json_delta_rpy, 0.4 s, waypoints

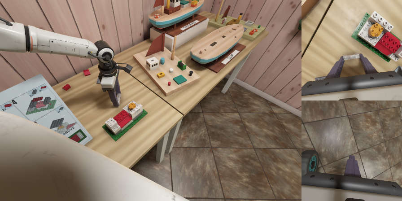R 73 -423 333, 19 -27 -94, -5 -96 26, 0. L 467 369 760, 0 0 -100, -91 -41 0, 62. Base. Head 25 52. Camera 138 32 1305, 56 26 -79, 42 -91 0

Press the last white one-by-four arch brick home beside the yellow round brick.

{"left": {"position": {"x": -0.6, "y": -1.3, "z": 30.7}, "rotation": {"roll": 0.0, "pitch": -0.1, "yaw": 0.1}, "grip": 0.41}}
